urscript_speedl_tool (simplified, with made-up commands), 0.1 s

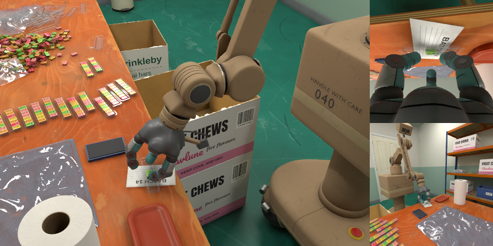R -90 556 570, -48 87 -15, -21 -27 -94, 40, tips 0 -33 120, 25 15 120, -24 14 120. Camera 596, -1 61 79, 100 1 0

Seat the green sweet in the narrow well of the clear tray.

speedl(in_tool([-0.012, 0.006, -0.078, 0.00, 0.00, 0.00]), a=5)
rq_move(159)
set_thumb([0.000, 0.000, 0.000])
set_index([0.000, 0.000, 0.000])
set_middle([0.000, 0.000, 0.000])
